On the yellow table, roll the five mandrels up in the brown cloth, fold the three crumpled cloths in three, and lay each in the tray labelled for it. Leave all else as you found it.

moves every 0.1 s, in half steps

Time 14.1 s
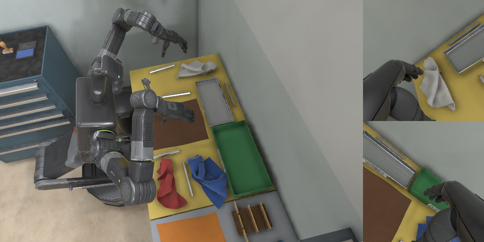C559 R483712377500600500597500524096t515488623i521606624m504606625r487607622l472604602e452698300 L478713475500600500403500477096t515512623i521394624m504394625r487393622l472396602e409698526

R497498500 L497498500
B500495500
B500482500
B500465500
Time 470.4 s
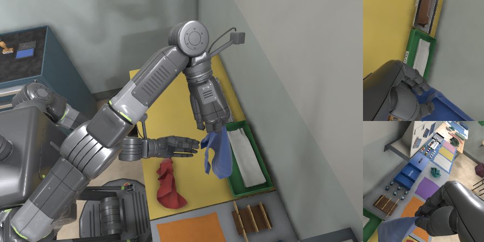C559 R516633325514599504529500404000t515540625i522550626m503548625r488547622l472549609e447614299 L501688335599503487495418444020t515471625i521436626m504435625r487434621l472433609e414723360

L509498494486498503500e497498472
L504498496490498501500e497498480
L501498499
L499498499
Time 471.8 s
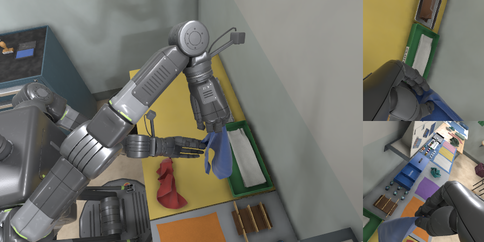C559 R516633325514599504529500404000t515540625i522550626m503548625r488547622l472549609e447614299 L507689336599503487496414448020t515471625i521436626m504435625r487434621l472433609e415722356

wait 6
L499498501
hold
hold
L497496500
hold
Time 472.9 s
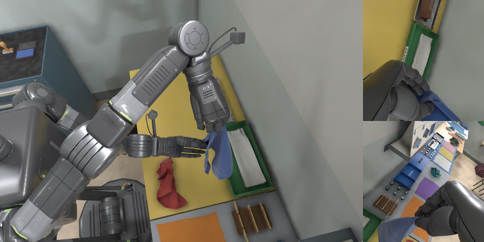C559 R516633325514599504529500404000t515540625i522550626m503548625r488547622l472549609e447614299 L508690336599503487496414448020t515471625i521436626m504435625r487434621l472433609e415722356

Lt500496500i500505500m500503500r500503500l500503500
L496498499t500494500i500507500m500505500r500505500l500505500
Li500507499m500505500l500505500
L494496497t500494500i500508499m500505500r500505500l500505500
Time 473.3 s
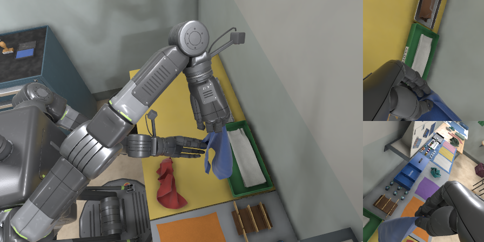C559 R516633325514599504529500404000t515540625i522550626m503548625r488547622l472549609e447614299 L507690336599503487496414448009t515465625i521443626m504440625r487439621l472438609e415722356

Lt500495500i500507500m500505500r500505500l500505500
Lt500495500i500505500m500505500r500505500l500505500
Lt500494500i500506499m500505500r500505500l500505500
Lt500493500i500506499m500505500r500505500l500505500
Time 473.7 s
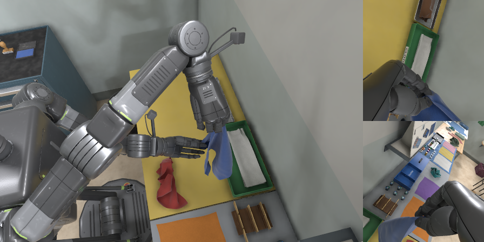C559 R516633325514599504529500404000t515540625i522550626m503548625r488547622l472549609e447614299 L507689336599503487496414448000t515461625i521448626m504446626r487445622l472444609e415722356

Lm500505500r500505500l500505500
Lt500492499m500505500r500505500l500505500
Lt500495498i499504499m500501500r500506500l501505500
Lt501487496i499508497m500504498
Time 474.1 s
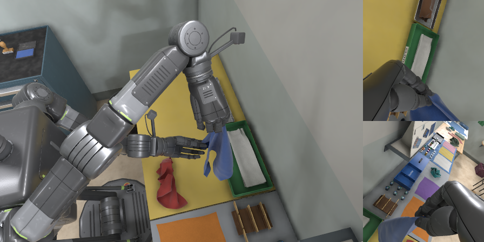C559 R516633325514599504529500404000t515540625i522550626m503548625r488547622l472549609e447614299 L507689336599503487496414448000t515461626i521449626m504449626r487451622l472450609e415722356

Lt502481494i499511496m500505497
Lt502478492i498512495m500506497l500501500
Lt502479493i498512495
Lm501505498
hold
Lt502480493
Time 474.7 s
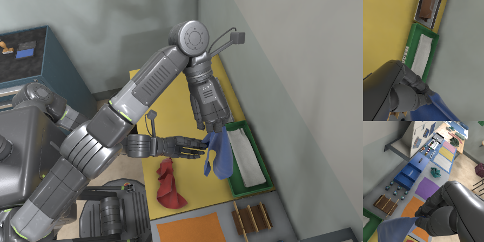C559 R516633325514599504529500404000t515540625i522550626m503548625r488547622l472549609e447614299 L507689336599503487496414448000t515458626i522448626m504450626r487453622l472451609e415722356

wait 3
L497498500504500499500
L496498499509500497500
L494498500511500494500e500502517
R496500499 L494498500513500496500
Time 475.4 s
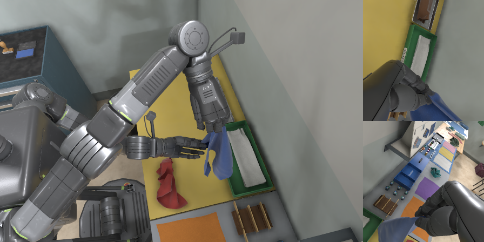C559 R516633325514599504529500404000t515540625i522550626m503548625r488547622l472549609e447614299 L507689336599502487494417445000t515458626i522448626m504450626r487453622l472451609e415722357

R496500499500498500500 L494498503514500494500
L494498500514502494500e501502524
R497500497500498500500 L494498503517502494500
R499500499500498500500e507498487 L493496504518502493500e504498535
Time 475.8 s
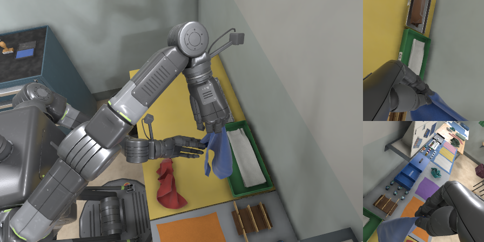C559 R516633325514599504529500404000t515540625i522550626m503548625r488547622l472549609e446612298 L506689336599500486492422438000t515458626i522448626m504450626r487453622l472451609e415723362

R499500499500496500500e509496483 L493496504518504493500e501498538
R499502499500496500500e509494483 L493498504520504492500e502498542
R497502497500496500500e504492484 L494500506521504493500e502498542
R496502499500496500500e503492483 L493498507523506492500e500498540
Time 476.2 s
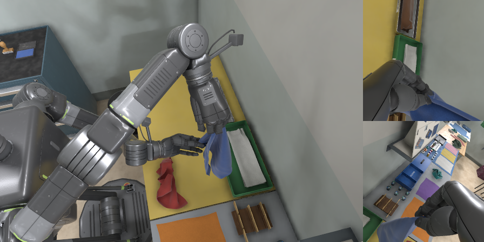C559 R517634324514599504532499405000t515540625i522550626m503548625r488547622l472549609e448611294 L505689337599497484486432428000t515458626i522448626m504450626r487453622l472451609e415722369

R496502499500494500500e504492482 L493496507524506493500e497498540
R496502499499494499500e506492480 L491496508524508493500
R496504499499492499500e506492477 L491496508524508493500
R497504497500492500500e506492477 L491496511524510493500
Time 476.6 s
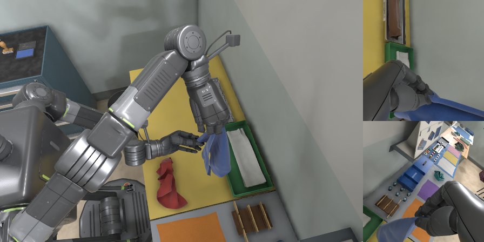C559 R516635324514599504536499407000t515540625i522550626m503548625r488547622l472549609e449609291 L504689339598496479480445419000t515458626i522448626m504450626r487453622l472451609e414722377

R497506497500490500500e507492476 L491496511527510493500
R496504496500490500500e509492475 L491494514527512493500
R496506496497488500500e509496475 L491494514526512495500
R497506494499488499500 L493492515523514495500
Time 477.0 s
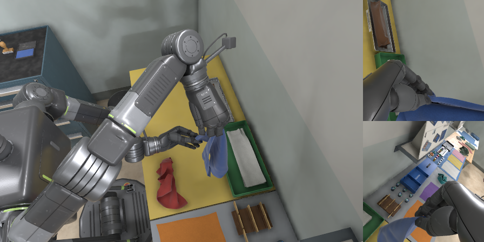C559 R516637324514599504542498409000t515540625i522550626m503548625r488547622l472549609e450608286 L503688341595496471471461413000t514458626i522449626m504450626r487453622l472451609e412721386

R497506497499488499500 L493492515523514495500e480500539
R497506497500488500500e510498476 L494494517524514496500e473508529
R497506497499488501500 L494494517523514497500e469512520
R497508494499488501500 L494492517521514499500e472510520
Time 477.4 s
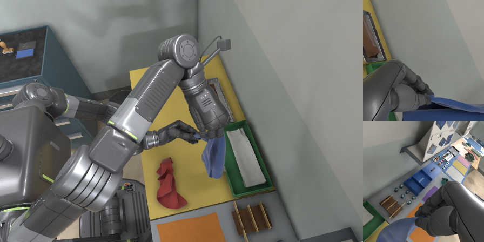C559 R516638324513599504549497413000t515540625i522550626m503548625r488547622l472549609e451607281 L502687344592499461462475411000t514458626i522449626m504450626r487453622l472451609e408722392

R497508494499486499500 L494490520518514499500
R497508494499484499500 L493490521517516500500
R497510491499482499500 L494486525517520503500
R497512491499480499500 L496484527518522504500
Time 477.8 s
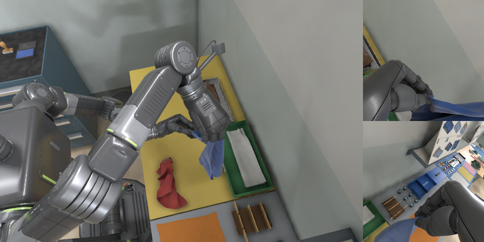C559 R516640323513599505558496419000t515540625i522550626m503548625r488547622l472549609e452606275 L501686348587504452453486413000t514458626i522449626m504450626r487453622l472451609e405720400

R496514490500478497500 L496482530518524504500
R497514489500478497500 L497480531517526506500
R497514489499478499500 L494478531515528507500
R497512489499476499500 L494478531517528509500e485430582
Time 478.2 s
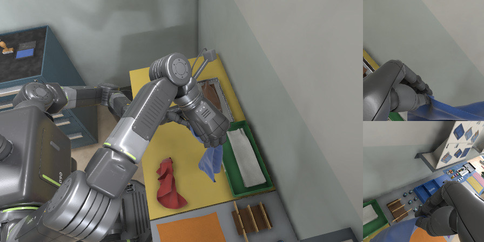C559 R516644321514599506569494428000t515540625i522550626m503548625r488547622l472549609e453604268 L500683353578513439439493421000t514458626i522449626m504450626r487453622l472451609e402712414

R497512489499476499500e510506456 L495478532518528507500
R496510487499476499500e510508456 L497476528518528507500
R497510489499478499500 L498476524518528507500
R497508489497478497500 L500474523520526509500
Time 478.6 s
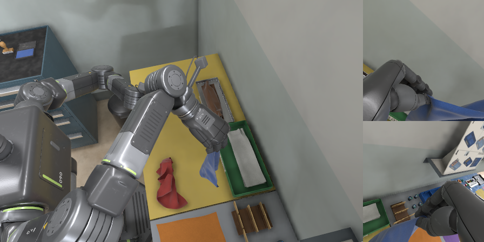C559 R516646320514599507580493440000t515540625i522550626m503548625r488547622l472549609e455605260 L499680358565525428426498433000t514458626i522449626m504450626r487453622l472451609e399698428

R497506491497478497500 L498474521520526509500
R496504493499478499500 L498474518520526509500
R496504493499480499500 L500474517520528509500
R496504493499480499500 L503472517521528510500
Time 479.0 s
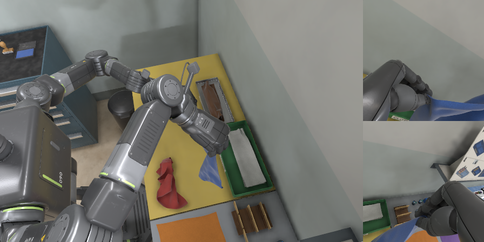C559 R515647319514599507586491450000t515540625i522550626m503548625r488547622l472549609e455606254 L499676362552536422417501445000t514458626i522449626m504450626r487453622l472451609e398684436

R497504491497480497500 L503470517521528510500
R496502493496480499500 L503468514521528510500
R496502493497480500500 L501468513521528510500
R497502494499480499500 L503468511523528509500
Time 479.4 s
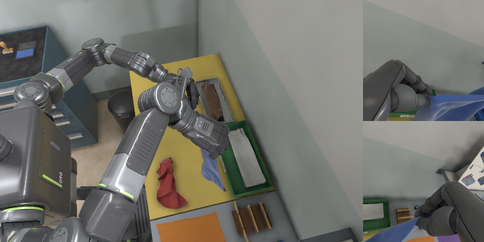C559 R515648318514599507592489462000t514540625i522550626m503548625r488547622l472549609e455606249 L499672365535550420408502461000t514458626i522449626m504450626r487453622l472451609e399672438

R497502494499482499500 L501468510523528506500
R496502493497482497500 L501470507521524504500
R496500493496482499500 L500468506520520503500
R496500493497482497500 L501470504518516502500e524470490
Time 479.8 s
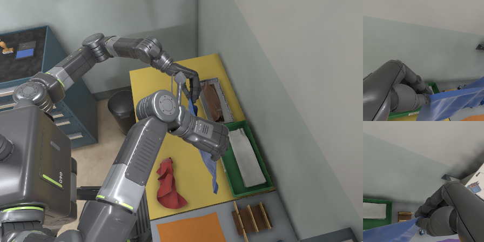C559 R515649317515599507596487476000t514540625i522550626m503548625r488547622l472549609e455607245 L499666368518563424402503479000t514458626i522449626m504450626r487453622l472451609e404666437

R497498494497482497500 L501472501518512499500
R497500494499484499500 L501474501518508496500
R496498496497484500500 L500474500518504496500
R496498496497484500500 L499474501518500496500
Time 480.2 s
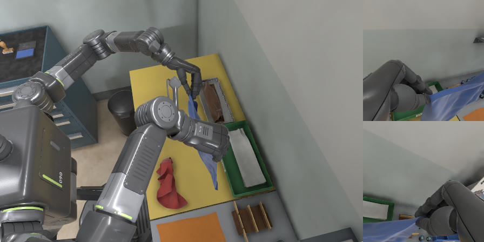C559 R514649317515599507598486487000t514540625i522550626m503548625r488547622l472549609e455608242 L500662369514571431401506486000t514458626i522449626m504450626r487453622l472451609e407662436

R496496496496484499500 L500476500520498497500
R497498494497486497500 L499476499523496497500
R497498494497486497500 L500476497524494499500
R497498494499486499500 L500476497525494500500
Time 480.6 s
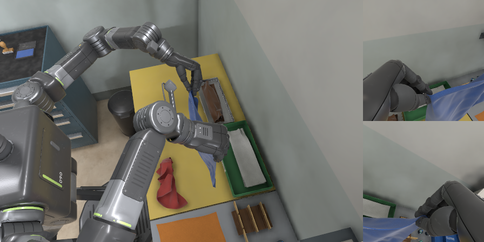C559 R514649316515599506599485496000t514540625i522550626m503548625r488547622l472549609e455609239 L500658370516579441402509485000t514458626i522449626m504450626r487453622l472451609e409657435

R496498496497486500500 L500476497527494502500
R496498496497488500500 L500478497527494502500
R496496496499488499500 L500480497527492502500
R496496496499488499500 L499480496527492502500
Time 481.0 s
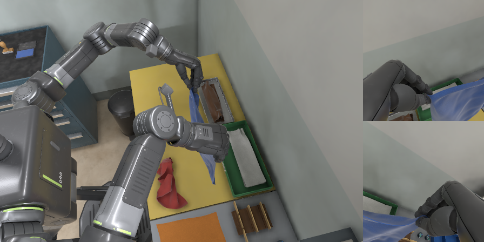C559 R514649316515599505599484506000t514540625i522550626m503548625r488547622l472549609e455610236 L501654370518589458402512482000t514458626i522449626m504450626r487453622l472451609e413650432

R496496496497490497500 L499482496527492502500
R497496497497490497500 L500482494527494502500
R497496497499492499500 L499486496524494502500
R497496497497492500500 L499486496524494502500
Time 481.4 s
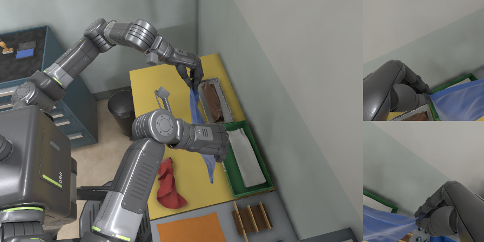C559 R514649315516599505598483513000t514540625i522550626m503548625r488547622l472549609e455611234 L501652370519595475403514480000t514457626i522449626m504450626r487453622l472451609e417644428

R497496497497494500500 L499488496523494503500
R497496497499494499500 L501488496523494503500e511466480
R497496497500494500500 L500488497521496502500e510468482
R496496499499494499500 L499488496520496500500e511478483
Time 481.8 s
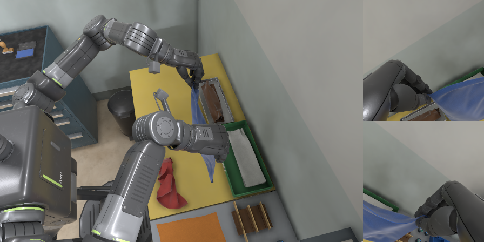C559 R514649315516599504597483517000t514540625i522550626m503548625r488547622l472549609e455611233 L501650371518598489404515479000t514457625i522448626m504450626r487453622l472451609e419638424

R497494500499494499500 L497488494517496500500e513480482
L499492496516496502500
R497498497500496500500 L499494499514498503500
L499494499513498502500
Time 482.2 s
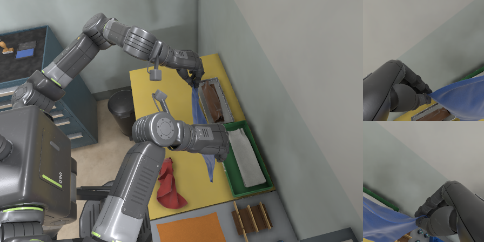C559 R513648315517599504596483520000t514540625i522550626m503548625r488547622l472549609e455611233 L501649370517599500404517478000t514457625i522448626m504450626r487453622l472451609e421635421

R496496499499498499500 L499494499
hold
hold
hold
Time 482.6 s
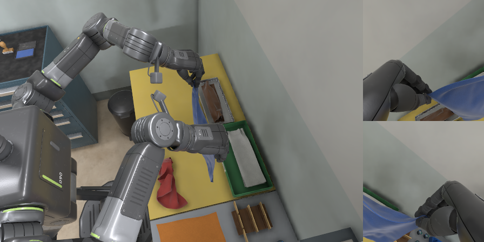C559 R513648315517598504596483521000t514540625i522550626m503548625r488547622l472549609e455611233 L501648370517598504404518478000t514457625i522448626m504450626r487453622l472451609e422634420

hold
R499498499
hold
R497500500
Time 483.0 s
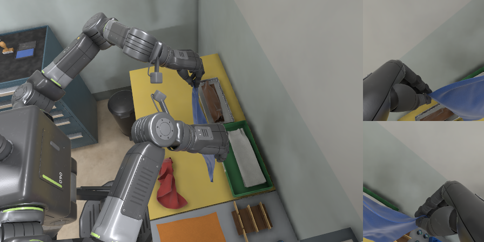C559 R513648315517598504596483521000t514540625i522550626m503548625r488547622l472549609e455611233 L502648370517598504404518478000t514457625i522448626m504450626r487453622l472451609e422634420

hold
hold
hold
hold
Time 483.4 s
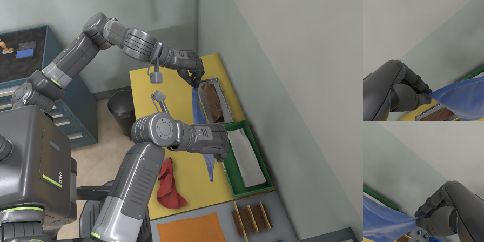C559 R513648315517598504596483521000t514540625i522550626m503548625r488547622l472549609e455611233 L501648370517598504404518478000t514457625i522448626m504450626r487453622l472451609e422634420

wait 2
R500504500e506512500 L497504500e507518499
R500516500e513536499 L499516499e516544496
R500534500e520562497 L499534499e524572493
R500548500e524578496 L501550499e527588493
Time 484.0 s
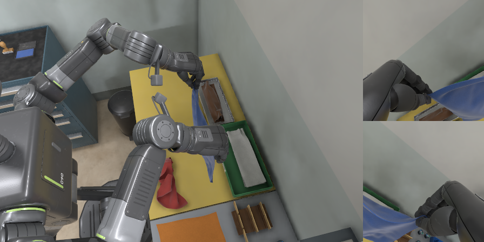C559 R513652315517598504596483521000t514540625i522550626m503548625r488547622l472549609e457617233 L501652370517598504404518478000t514457625i522448626m504450626r487453622l472451609e424641420

R501560499500500503500e527582496 L500560500501500501500e527594496
R499556499e523574497 L500556500e523584497
R497552500e520568497 L499550499e521576496
R497542500e516562499 L497542500500500500500e518566496
